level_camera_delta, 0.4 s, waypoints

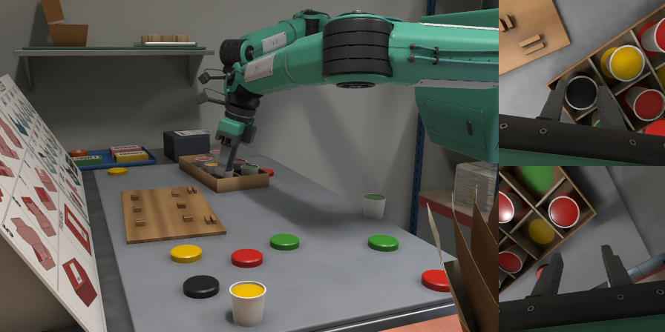R -33 228 1332, 0 100 0, 6 0 100, 51. L -57 274 1116, -26 96 8, 29 0 96, 39. Base. Camera 332, 0 23 97, 100 0 0

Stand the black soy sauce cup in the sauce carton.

R500500500500500500500 L500501501500500500512 B500500500
